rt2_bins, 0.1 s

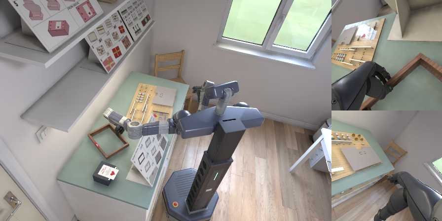R 487 -78 213, 0 0 -100, 100 0 0, 96, tips 15 -12 123, 21 106 124, 4 106 125, -13 107 122, -28 104 102. L 343 600 55, -10 26 -96, -33 90 28, 7, tips 17 -34 124, 24 -57 125, 4 -55 125, -13 -52 121, -28 -54 110. Base. Camera -768 655 1422, 66 -25 -70, -26 -96 9

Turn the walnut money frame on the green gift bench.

0 128 128 128 128 128 128 0 128 128 128 128 128 128 128 128 128 128 128 128 128 128 128 135 124 136 128 128 139 255 128 128 128 128 128 128 128 128 128 128 128 128 128 128 128 128 128 128
